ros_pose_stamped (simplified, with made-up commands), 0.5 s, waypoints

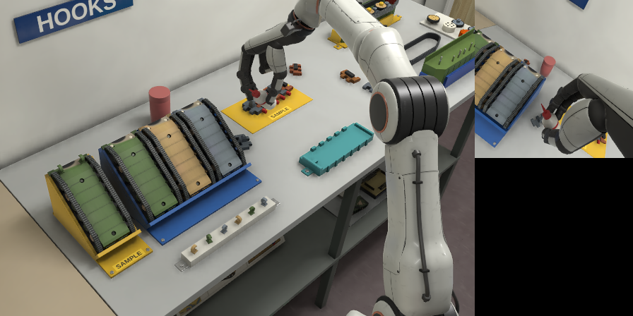R 590 -397 992, -14 18 -97, 98 -10 -16, 27, tips 22 42 177, 34 91 177, 9 90 177, -14 61 79, -31 59 72. Camera 83 585 1773, 37 -65 -67, -84 -54 6
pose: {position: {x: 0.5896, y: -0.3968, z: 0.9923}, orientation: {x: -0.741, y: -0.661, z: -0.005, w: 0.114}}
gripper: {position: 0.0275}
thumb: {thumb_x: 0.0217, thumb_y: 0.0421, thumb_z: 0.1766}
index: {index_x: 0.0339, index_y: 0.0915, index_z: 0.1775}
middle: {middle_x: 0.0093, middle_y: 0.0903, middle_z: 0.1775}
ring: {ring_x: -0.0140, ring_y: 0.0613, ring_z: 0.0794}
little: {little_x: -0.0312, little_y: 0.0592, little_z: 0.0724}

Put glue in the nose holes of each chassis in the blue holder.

pose: {position: {x: 0.5509, y: -0.4057, z: 0.9413}, orientation: {x: -0.750, y: -0.542, z: -0.315, w: 0.212}}
gripper: {position: 0.0125}
thumb: {thumb_x: 0.0210, thumb_y: 0.0542, thumb_z: 0.1741}
index: {index_x: 0.0331, index_y: 0.0873, index_z: 0.1765}
middle: {middle_x: 0.0086, middle_y: 0.0820, middle_z: 0.1746}
ring: {ring_x: -0.0142, ring_y: 0.0617, ring_z: 0.0790}
little: {little_x: -0.0307, little_y: 0.0592, little_z: 0.0724}
